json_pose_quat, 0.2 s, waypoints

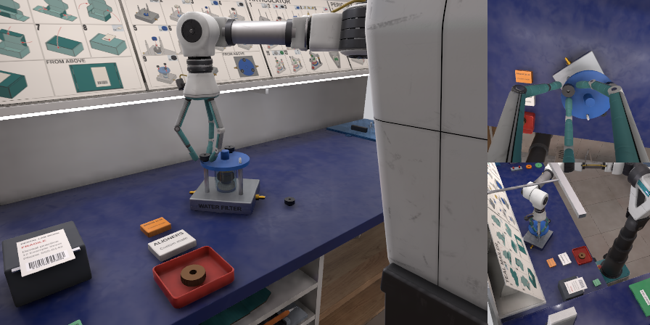R 632 -122 140, 0 0 -100, -35 -94 0, 35, tips 0 -24 200, 21 12 200, -20 12 200. Base. Camera -56 272 408, 75 -56 -35, -60 -80 -2
{"arm": {"position": [0.632, -0.122, 0.140], "rotation": [0.001, -0.984, 0.178, 0.002], "gripper": 0.035, "thumb": [0.000, -0.024, 0.200], "index": [0.021, 0.012, 0.200], "middle": [-0.020, 0.012, 0.200]}, "base": [0.000, 0.000, 0.000]}

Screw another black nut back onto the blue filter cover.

{"arm": {"position": [0.632, -0.122, 0.141], "rotation": [0.001, -0.989, -0.148, 0.003], "middle": [-0.021, 0.012, 0.199]}}
